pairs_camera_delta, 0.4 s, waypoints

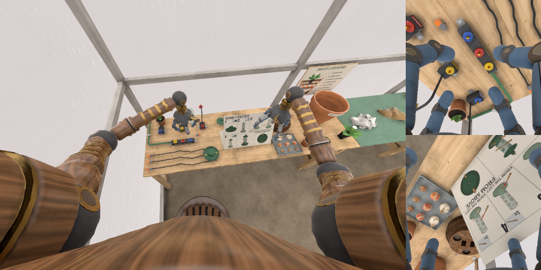R 476 -70 951, -1 51 86, -5 -86 51, 195, tips 0 -110 179, 109 0 179, 0 109 179, -109 0 179. L -125 -56 985, 1 51 86, 32 81 -49, 96, tips 0 52 179, 50 0 179, 0 -63 179, -50 0 179. Base. Camera 1060, 0 -52 -85

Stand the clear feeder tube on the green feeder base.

R: position x=+0 y=+0 z=+0 | L: position x=+3 y=-76 z=+40 rotation rx=+2.9 ry=+16.6 rz=+19.7 grip=-1 index index_x=+0 index_y=+0 index_z=+0 middle middle_x=+0 middle_y=+0 middle_z=+0 ring ring_x=+0 ring_y=+0 ring_z=+0
